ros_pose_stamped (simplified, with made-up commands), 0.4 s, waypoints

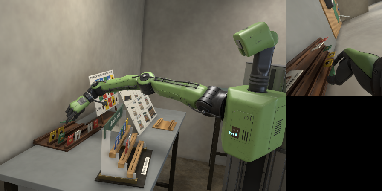R 398 -789 97, 30 -49 -82, 89 46 5, 20, tips 20 20 125, 20 75 126, 5 35 76, -9 33 67. Base. Camera 949 390 552, -65 -72 -23, -75 65 7
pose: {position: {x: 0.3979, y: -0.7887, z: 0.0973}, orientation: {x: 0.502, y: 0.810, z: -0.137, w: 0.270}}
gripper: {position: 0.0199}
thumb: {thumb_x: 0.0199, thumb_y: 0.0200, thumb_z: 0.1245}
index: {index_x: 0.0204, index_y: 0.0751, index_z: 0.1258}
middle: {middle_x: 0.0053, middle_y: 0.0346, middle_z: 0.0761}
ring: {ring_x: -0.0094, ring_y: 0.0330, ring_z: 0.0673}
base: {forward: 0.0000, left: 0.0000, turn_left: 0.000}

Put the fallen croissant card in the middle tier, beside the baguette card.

pose: {position: {x: 0.4392, y: -0.7715, z: 0.1673}, orientation: {x: 0.511, y: 0.800, z: -0.071, w: 0.308}}
gripper: {position: 0.0049}
thumb: {thumb_x: 0.0202, thumb_y: 0.0247, thumb_z: 0.1239}
index: {index_x: 0.0203, index_y: 0.0694, index_z: 0.1249}
middle: {middle_x: 0.0053, middle_y: 0.0339, middle_z: 0.0770}
ring: {ring_x: -0.0092, ring_y: 0.0323, ring_z: 0.0666}
